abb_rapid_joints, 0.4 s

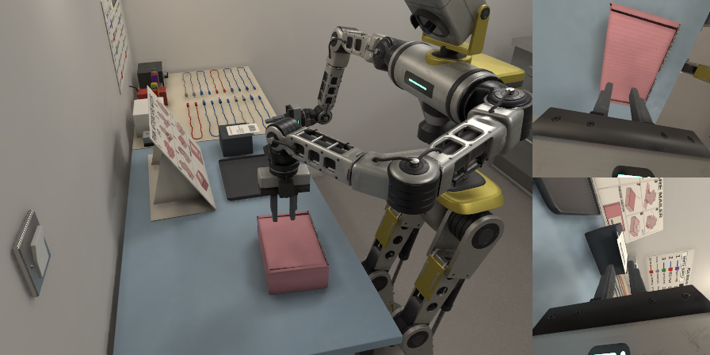R joints 19 88 -97 84 -86 -73 93, 319 -576 77, 99 -8 -9, 9 -1 100, 23. L joints 81 24 -83 87 81 -92 -37, 481 82 162, 1 0 -100, -99 16 -1, 30. Torso joints 451. Base. Camera 744 890 789, -23 -82 -52, -96 29 -3
T_ROB_R: MoveAbsJ [18.5,88.3,-97.4,84.2,-86.4,-73.4,93.3], vmax, fine, tool0;
T_ROB_R: g_MoveTo 23.0;
T_ROB_L: MoveAbsJ [80.7,24.4,-83.3,87.1,80.8,-91.9,-37.0], vmax, fine, tool0;
T_ROB_L: g_MoveTo 30.4;
Set_torso [451.0];
Set_base [0.0,0.0,0.0];

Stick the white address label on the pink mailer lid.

T_ROB_R: MoveAbsJ [21.9,86.1,-93.6,81.3,-87.0,-66.5,93.7], vmax, fine, tool0;
T_ROB_R: g_MoveTo 18.0;
Set_base [0.1,-0.1,0.0];
